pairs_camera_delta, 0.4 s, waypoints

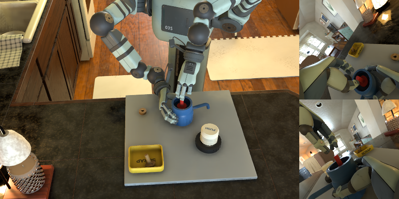R 115 40 1152, 81 49 -31, -57 57 -60, 73, tips 14 -3 105, 17 83 105, 3 81 107, -11 81 103. L 109 -22 1089, -4 71 70, 29 -67 69, 24, tips 13 -20 104, 20 -56 105, 6 -57 105, -8 -35 52. Base. Camera 1799, -3 -72 -69

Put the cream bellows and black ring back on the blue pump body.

R: position x=+0 y=+0 z=+1 rotation rx=+0.1 ry=-0.1 rz=+0.0 grip=-15 thumb thumb_x=+1 thumb_y=+28 thumb_z=+1 index index_x=-2 index_y=-15 index_z=+2 middle middle_x=+2 middle_y=-14 middle_z=-1 ring ring_x=+1 ring_y=-4 ring_z=+0 | L: position x=+41 y=+13 z=-29 rotation rx=+0.5 ry=-14.9 rz=+3.4 grip=-3 thumb thumb_x=+0 thumb_y=-3 thumb_z=+0 index index_x=+0 index_y=-1 index_z=+0 middle middle_x=+0 middle_y=+1 middle_z=+1 ring ring_x=+0 ring_y=+1 ring_z=+4 | base forward=+0 left=+0 turn_left=+0.0
